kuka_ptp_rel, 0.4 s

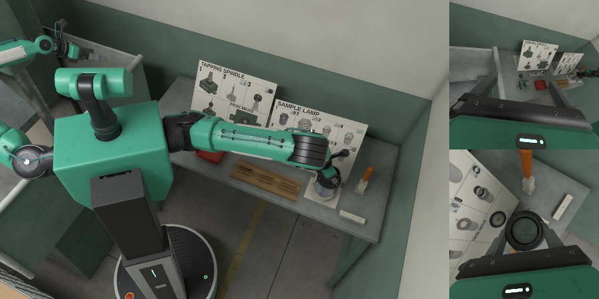R joints 63 135 -121 105 -130 26 90, -12 -807 991, 2 -47 -88, -100 -5 1, 73. L joints 126 44 -117 113 135 -28 173, 562 42 1346, 23 -78 -58, -85 -45 27, 110. Torso joints 794. Base. Camera -688 -176 2283, 57 -14 -81, -25 -97 -1

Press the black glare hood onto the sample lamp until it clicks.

R: PTP_REL {A1 1.25, A2 -0.44, A3 -0.96, A4 -0.55, A5 -0.87, A6 0.23, A7 0.39}
R: GRIP(63.0)
